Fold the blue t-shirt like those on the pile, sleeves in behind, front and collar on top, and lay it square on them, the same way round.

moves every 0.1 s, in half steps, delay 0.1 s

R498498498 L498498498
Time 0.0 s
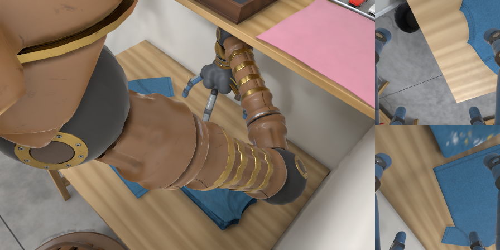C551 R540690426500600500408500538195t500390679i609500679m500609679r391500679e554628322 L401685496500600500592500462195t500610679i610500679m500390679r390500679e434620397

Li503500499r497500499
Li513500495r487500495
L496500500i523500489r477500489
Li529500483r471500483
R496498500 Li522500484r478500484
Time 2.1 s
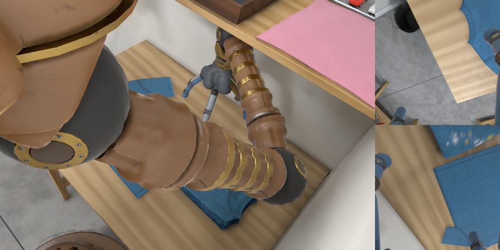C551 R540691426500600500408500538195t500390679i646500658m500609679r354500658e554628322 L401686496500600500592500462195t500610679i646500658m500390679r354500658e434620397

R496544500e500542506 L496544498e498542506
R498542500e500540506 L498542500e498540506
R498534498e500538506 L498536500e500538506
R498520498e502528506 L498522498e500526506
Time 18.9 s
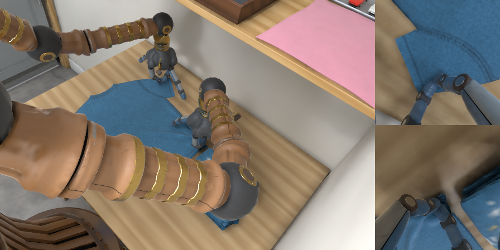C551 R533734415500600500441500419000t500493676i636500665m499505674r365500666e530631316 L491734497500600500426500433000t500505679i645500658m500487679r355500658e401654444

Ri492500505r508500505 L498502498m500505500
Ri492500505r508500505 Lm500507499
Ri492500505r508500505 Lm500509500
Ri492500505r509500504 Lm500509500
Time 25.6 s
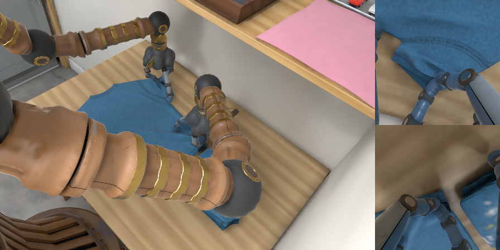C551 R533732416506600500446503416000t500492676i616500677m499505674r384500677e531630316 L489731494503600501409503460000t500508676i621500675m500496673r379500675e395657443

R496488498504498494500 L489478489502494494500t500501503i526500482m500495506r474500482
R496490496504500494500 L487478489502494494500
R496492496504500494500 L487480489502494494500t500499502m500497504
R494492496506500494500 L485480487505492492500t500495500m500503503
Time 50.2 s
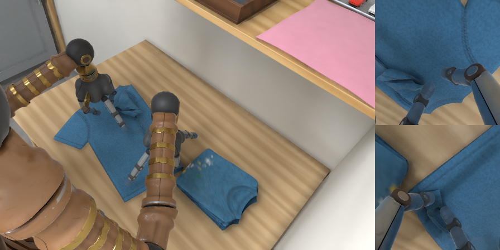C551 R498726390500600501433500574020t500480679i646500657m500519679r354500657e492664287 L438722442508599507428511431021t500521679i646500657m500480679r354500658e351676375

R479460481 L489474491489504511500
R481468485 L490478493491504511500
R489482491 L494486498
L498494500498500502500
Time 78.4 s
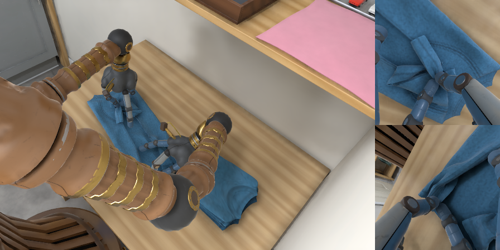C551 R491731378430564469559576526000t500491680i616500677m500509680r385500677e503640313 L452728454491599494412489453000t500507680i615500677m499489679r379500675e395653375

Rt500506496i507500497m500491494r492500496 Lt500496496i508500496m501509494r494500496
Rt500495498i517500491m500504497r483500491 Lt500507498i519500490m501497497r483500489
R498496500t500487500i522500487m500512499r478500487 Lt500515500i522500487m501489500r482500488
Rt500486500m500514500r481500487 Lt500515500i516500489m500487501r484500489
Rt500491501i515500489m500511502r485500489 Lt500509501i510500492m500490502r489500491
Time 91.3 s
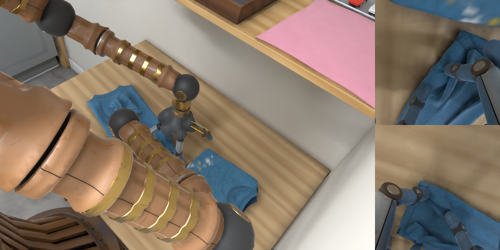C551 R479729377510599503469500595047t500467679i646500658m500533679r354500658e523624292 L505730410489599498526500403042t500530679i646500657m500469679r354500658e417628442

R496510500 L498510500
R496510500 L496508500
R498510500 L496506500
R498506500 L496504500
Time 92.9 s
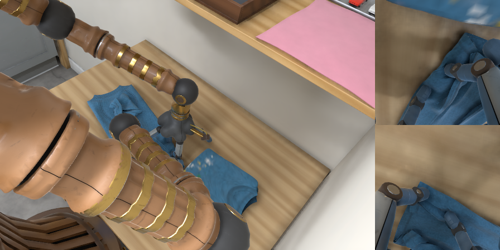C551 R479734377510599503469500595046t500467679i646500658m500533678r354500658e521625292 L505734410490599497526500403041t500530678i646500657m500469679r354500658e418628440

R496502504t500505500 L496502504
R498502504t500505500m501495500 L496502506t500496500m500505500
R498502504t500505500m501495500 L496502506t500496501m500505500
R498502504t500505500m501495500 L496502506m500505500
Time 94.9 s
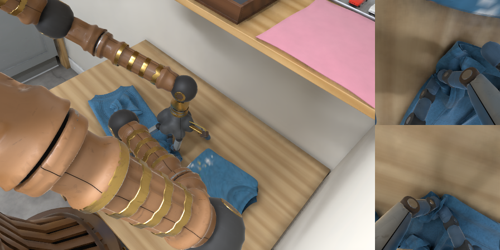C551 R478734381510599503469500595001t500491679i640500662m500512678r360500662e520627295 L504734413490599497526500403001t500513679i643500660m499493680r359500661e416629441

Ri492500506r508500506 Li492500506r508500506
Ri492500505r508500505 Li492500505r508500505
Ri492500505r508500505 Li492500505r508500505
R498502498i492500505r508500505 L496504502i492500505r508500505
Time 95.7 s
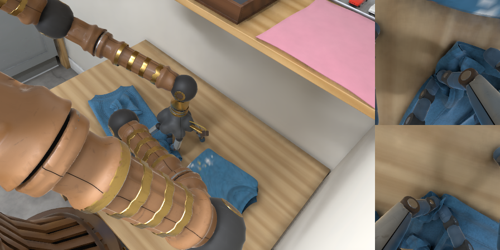C551 R478733381509600503469500595001t500491679i622500674m500512678r380500674e520627295 L504733413490599497526500404001t500512679i624500673m499492680r377500673e416629442

R494482506i495500503r504500502 L494482504r506500503
R494478506 L494478504
R491474507 L491476507i499500501
R491472511 L491476511500500498500
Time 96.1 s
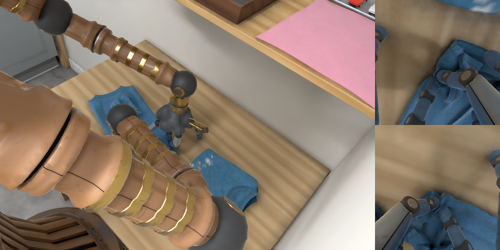C551 R477729382509600503469500595001t500491679i616500677m500512678r384500677e521626296 L503730414490599497526500404001t500512679i616500677m499492680r384500676e415628444

R489470513 L489474511
R487468515500502500500 L489474513
R489470515 L489474513
R487470515500502500500 L487474515500500498500
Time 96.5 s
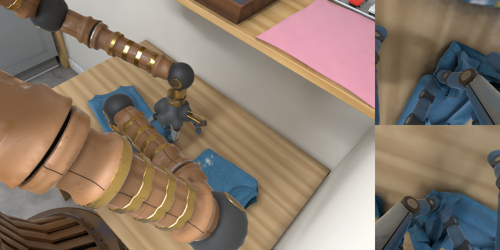C551 R475722385509600503470500595001t500491679i615500677m500512678r384500677e521626298 L502724417491600497526500404001t500512679i616500677m499492680r384500677e411628448

R485470517 L487474515e489492519
R485470517500502498500 L487476515
R483470519 L487474519
R480470523500502500500 L485474519500502500500
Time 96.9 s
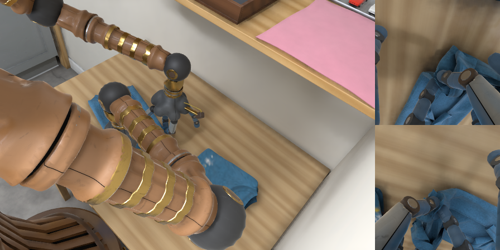C551 R472716389510599503471500596001t500491679i615500677m500512678r384500677e521626301 L499719420492600497526499404001t500512679i616500677m499492680r384500677e407627452

R480470525 L485474521498502498500
R480470525 L485476521
R478470527500502500500 L483478521498500500500
R478472529 L482478523e485490521
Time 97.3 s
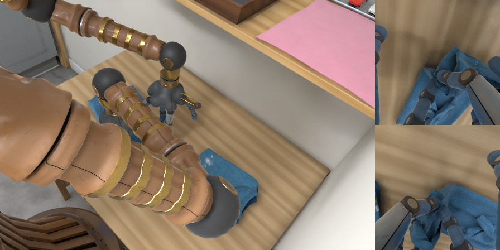C551 R468709394510600503472500596001t500491679i615500677m500512678r384500677e519628306 L496713425494600496525498403001t500512679i616500677m499492680r384500677e402627456

R478476529500502498500 L482480523498502500500
R478478527e491504537 L484480523
R478480527500502500500e491502537 L484482523498500500500
R478482529500502500500 L484484523496500500500
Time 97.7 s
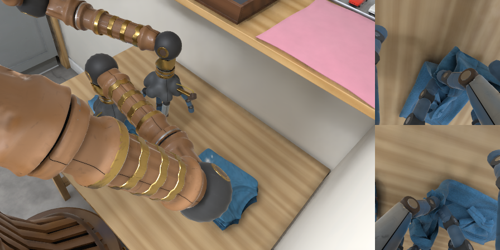C551 R464704401510599502474500596001t500491679i615500677m500512678r384500677e517629314 L493709430494600495525497403001t500512679i616500677m499492680r384500677e398625460

R478482531500502500500 L482486525496502500500
R476482530502504500500 L482488525
R476484530 L482488525498502500500
R476486532 L480488525496502500500
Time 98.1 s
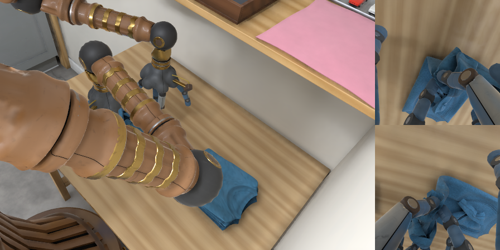C551 R459700408510599502476500597001t500491679i615500677m500512678r384500677e513631321 L490706436494600493523494403001t500512679i616500677m499492680r384500677e393625463

R476488534500502500500 L480488527496502500500e481492517
R474488534500504500500 L480490527496502500500e481490517
R474488534 L482492525496502500500e481494511
R476490532502502498500 L482494525496502500500e481496509
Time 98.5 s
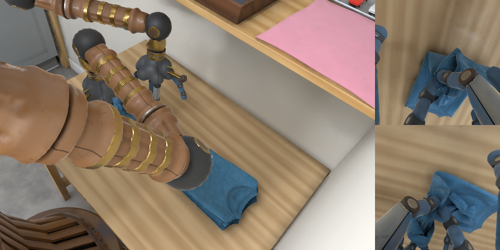C551 R453697416510600502478501598001t500491679i615500677m500512678r384500677e509632330 L485704442495599490522491403001t500512679i616500677m499492680r384500677e387624467

R485494519 L489496513e492496505
hold
L500498496
hold
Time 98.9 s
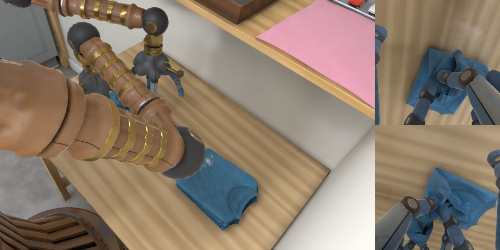C551 R451696420511599502479500598001t500491679i615500677m500512678r384500677e506632336 L483703445495599488521489403001t500512679i616500677m499492680r384500677e384624468

hold
hold
L500498498
hold
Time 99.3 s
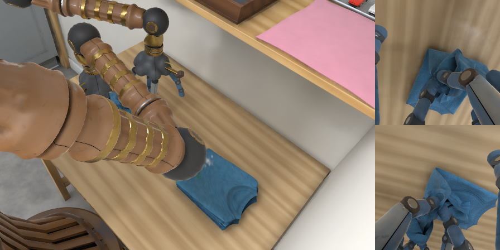C551 R451696420510599502479500598001t500491679i615500677m500512678r384500677e506632335 L484703445495599488521490403001t500512679i616500677m499492680r384500677e384623468

L500498496
hold
hold
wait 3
R489500509500502500500 L493498508498500498500
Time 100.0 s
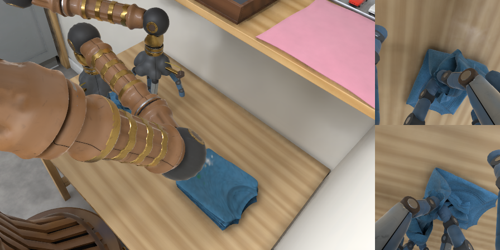C551 R451696420510599502479500598001t500491679i615500677m500512678r384500677e506632335 L484703445495599488521490403001t500512679i616500677m499492680r384500677e385623468

R479500521 L489498519496500498500
R472498524 L486500523494500498500
R474498524500500500500 L486500523
R476500524 L486500523496502500500
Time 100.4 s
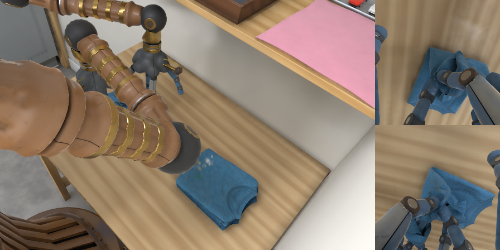C551 R447696424511599502479500598001t500491679i615500677m500512678r384500677e503632340 L482703448496599486521487403001t500512679i616500677m499492680r384500677e381624468

R476500524 L486500523494502500500
R476498524502502500500 L487502521494500500500e491494509
R474498524 L487502521496500500500
R474498524e486490533 L486502523496500500500
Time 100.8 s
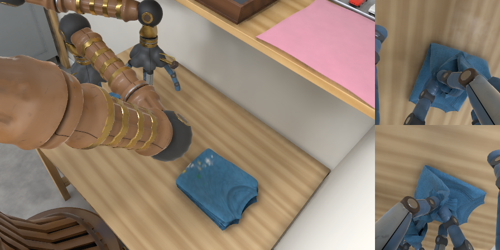C551 R442697430511599501480501598001t500491679i615500677m500512678r384500677e499632347 L479704454497598482520483404001t500512679i616500677m499492680r384500677e378623470

R476498524 L486502523494500498500
R478500525 L486502523494500498500
R476504526 L484504523494500500500
R474510528502502500500 L484508523494502500500
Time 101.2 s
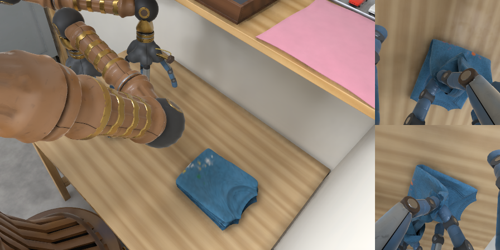C551 R437697436511599501480501598001t500491679i615500677m500512678r384500677e495630354 L476705459498597477520478404001t500512679i616500677m499492680r384500677e374623471

R474516528 L486510525494502500500
R476520528 L484512525494500500500
R476522528500502502500 L484514525494500498500
R476524526 L484516523492500497500e496496504
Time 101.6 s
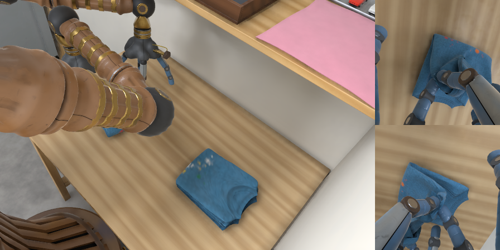C551 R431701443511599501481501598001t500491679i615500677m500512678r384500677e489629361 L473707465498596472519473405001t500512679i616500677m499492680r384500677e372624471

R476524524502500500500 L485516521492500499500
R478524525e478490527 L485514521494500500500
R480526523 L487516519494500498500
R482524523 L487516519494500498500
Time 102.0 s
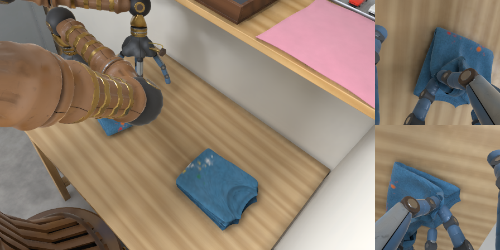C551 R426707450511599501482501598001t500491679i615500677m500512678r384500677e482628367 L469711471499594467518467407001t500512679i616500677m499492680r384500677e371623471

R483522521 L487516517494500500500
R485524519 L487518517494500500500
R485526519 L487520515494500498500
R485526517 L487520515494500498500
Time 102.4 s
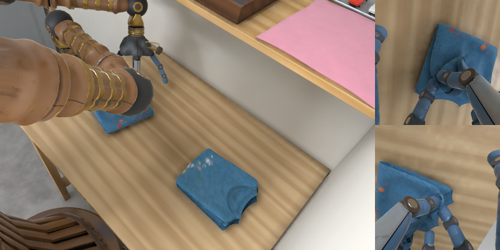C551 R422713455510599501482501598001t500491679i615500677m500512678r384500677e476627372 L467716475500592461518462409001t500513679i616500677m499492680r384500677e371624470

R485528517 L489520515494500500500
R487530515 L489522515494498500500
R487530515 L489524513494498498500
R487532515 L489524511494500498500
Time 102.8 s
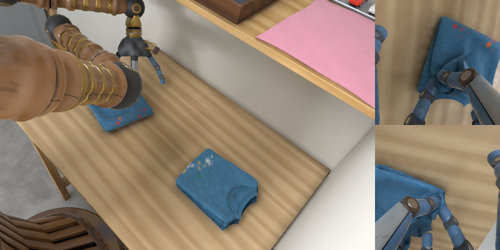C551 R419719460511599501482501598001t500491679i615500677m500512678r384500677e470626376 L464721479501590456518457411001t500513679i616500677m499492679r384500677e372625470

R489530511 L491522511496500500500
R494516504 L494512506498500500500
R500502500
hold
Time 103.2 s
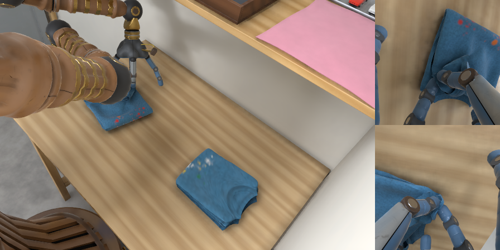C551 R417726463511599501482501598001t500491679i615500677m500512678r384500677e464625378 L462726482502588453517453413000t500513679i616500677m499492679r384500677e375625469

hold
R498498496
hold
R498498496
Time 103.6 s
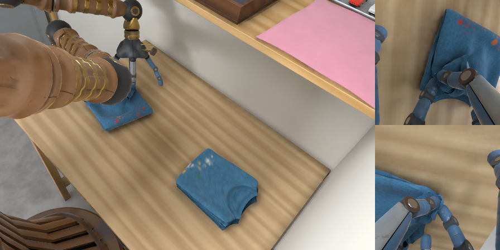C551 R417726463510599501482500598001t500491679i615500677m500512678r384500677e464625378 L462726482502588453517453413000t500513679i616500677m499492679r384500677e375625469

hold
hold
R500498496
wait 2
R502488494 L502488494502500500500
R505476488e518494499 L505478488504500500500e497492510
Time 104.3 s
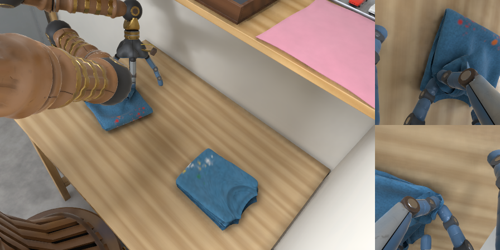C551 R417725463510599501482500598001t500491679i615500677m500512678r384500677e464626378 L462725482502588453517454413000t500513679i616500677m499492679r384500677e375625469

R509474487 L507474486504500500500
R509476487 L507476486504500500500
R509478487 L507478486504500502500
R507478486 L507480486504500502500
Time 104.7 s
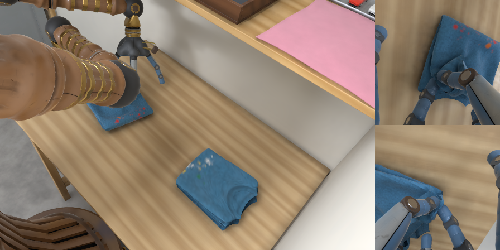C551 R419720461510599502482500598001t500491679i615500677m500512678r384500677e469626376 L464720479501590456518456412000t500513679i616500677m499492679r384500677e372624470

R509480485 L509482487504500500500
R509484483 L509484485504500500500
R511484481 L511484481504502500500
R513484479498500500500 L513484479
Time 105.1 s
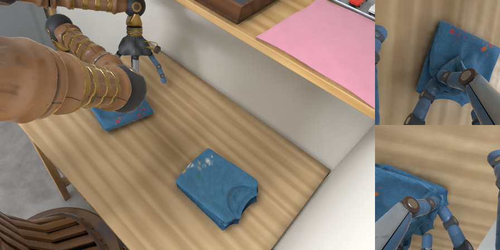C551 R421716458510599502482500598001t500491679i615500677m500512678r384500677e473627374 L466717477501591459518460410000t500513679i616500677m499492679r384500677e371624470

R518484477496502500500 L513486479502500500500
R518484473 L514488477504500500500
R516486473494500500500 L514490477
R514490475492500497500e512494503 L513490479
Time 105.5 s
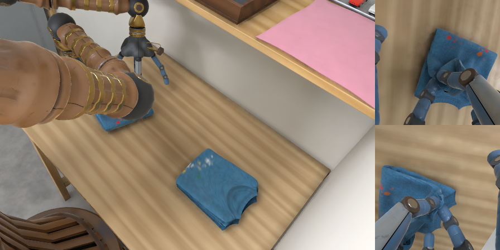C551 R424713453510599500483502598001t500491679i615500677m500512678r384500677e478628370 L469715472500592461517462409000t500512679i616500677m499492679r384500677e371624470

R511492483494500498500 L509492485e512494505
R507494488494500500500m500487493 L507494488502500500500
R502498494492500499500
R500502496492500497500 L500502494498500500500
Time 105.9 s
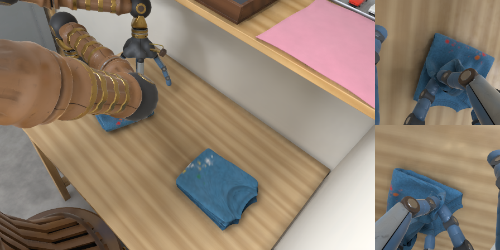C551 R426712449511599495483507598001t500491679i615500677m500512678r384500677e480628369 L471713470500593462517463409000t500512679i616500677m499492679r384500677e372624470

R500508498494500498500 L498508498496498500500
R498514498494500500500 L498512498496500500500
R498520500494502500500 L498516500494500498500
R498522502494502498500 L498518500492500497500
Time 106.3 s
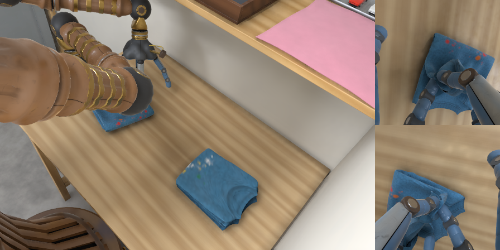C551 R426715450512599489483513598001t500491679i615500677m500512678r384500677e477626372 L471716470500591459517460410000t500512679i616500677m499492679r384500677e373625470

R498526502492500497500 L498522502492500499500
R496532504492500499500 L498526504492498499500
R494536506494500500500 L496530504490498497500
R491534507494500500500 L494530504492500497500
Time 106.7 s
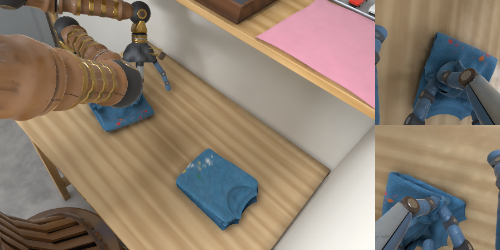C551 R426722451513598483484519597001t500491679i615500677m500512678r384500677e471625376 L470722471501588453518453413000t500513679i616500677m499492679r384500677e376626468

R494520504 L496518500496500498500
hold
hold
hold
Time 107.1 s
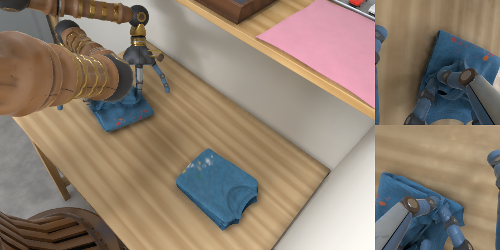C551 R425725452513597481484521596001t500491679i615500677m500512678r384500677e465624379 L470725471503586450517450415000t500513679i616500677m499492679r384500677e379627466

L500498498
R500500498
R500490498502500500500 L500490498502500500500
R502468496504500500500 L500474496504500502500
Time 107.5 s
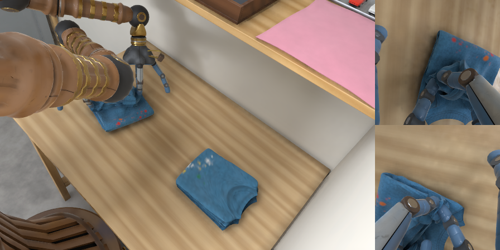C551 R425725452513597481484521596001t500491679i615500677m500512678r384500677e465624379 L470725471503587450517450415000t500513679i616500677m499492679r384500677e379627467

R503454492504500500500 L500464494508500503500e491488513
R503454490504500500500 L503464492510500501500e487490513
R505458488506500500500e530494494 L503466490508500501500e493492510
R505458488e531496492 L503466490508500503500e497492510
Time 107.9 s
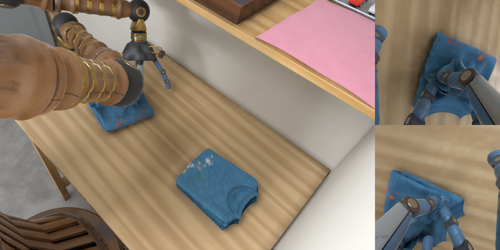C551 R425716451513598485484517597001t500491679i615500677m500512678r384500677e471625376 L470718471502589455518456412000t500513679i616500677m499492679r384500677e375625469

R507458488504500502500e525498490 L505468488508502503500e501490510
R507462486504500502500e525500488 L507470486508502503500
R507464486504500500500 L507470486510500503500
R507466484504500500500 L507472484510500501500
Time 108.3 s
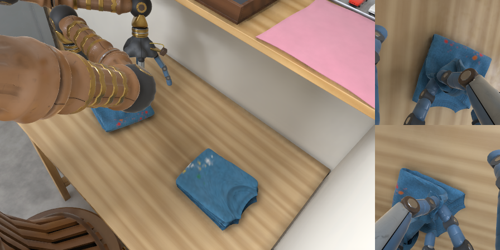C551 R427708449512599489483513598001t500491679i615500677m500512678r384500677e478625373 L472711469500592461518462409000t500512679i616500677m499492679r384500677e373624470

R509466481504500500500 L507474484508500501500
R512466477506498500500 L509474481508500503500
R516466473506498500500 L514474477512500503500
R520466467506500502500 L516474473512500503500
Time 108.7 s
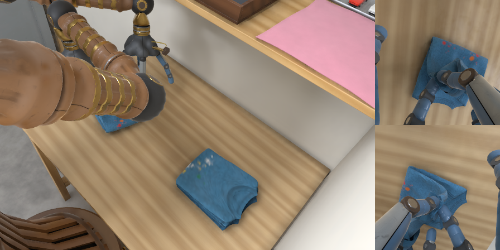C551 R429700445512599494482508598001t500491679i615500677m500512678r384500677e484626368 L473706466499595468518469407000t500512679i616500677m499492679r384500677e372623471

R525468462506500502500 L516476471512500503500
R527470456504498500500e539506463 L518476469512500501500e520490507
R527472454504498500500e539504461 L518478465510500501500
R529476454504498500500e535506456 L518480465510500503500
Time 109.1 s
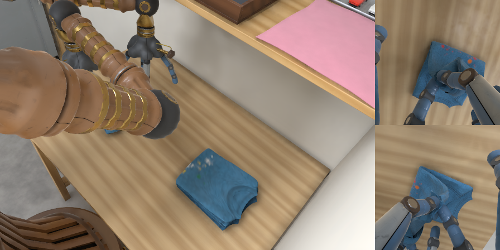C551 R435693437510599499481503598001t500491679i615500677m500512678r384500677e493629358 L477701460498597477519478404000t500512679i616500677m499492680r384500677e375621472

R529482456 L518484465510500503500
R527486458502500500500 L518490467510500503500
R525492460 L518494469508498503500
R525498462 L518498469508500501500
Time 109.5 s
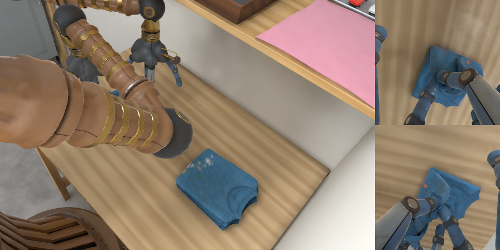C551 R441690428510599503481499598001t500491679i615500677m500512678r384500677e499631348 L481698453496599484520486403000t500512679i616500677m499492680r384500677e380620472

R523502463498498500500 L516502471508500501500
R523504463 L516504469506500500500
R523508463e520498469 L516506471506500500500e531496492
R523510463 L516510471506500500500e531496492
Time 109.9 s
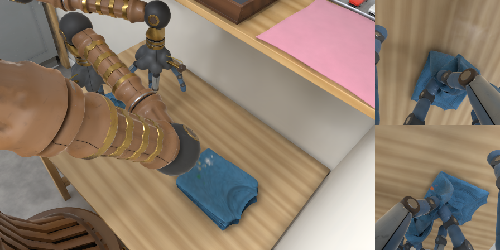C551 R447690420510600502480499598001t500491679i615500677m500512678r384500677e504633339 L485699447495599489520491402000t500512679i616500677m499492680r384500677e385621470

R523512463 L516512471506498500500
R520516465 L516514469506498500500
R520520465498498500500 L516518471
R520524465 L516522471504500500500
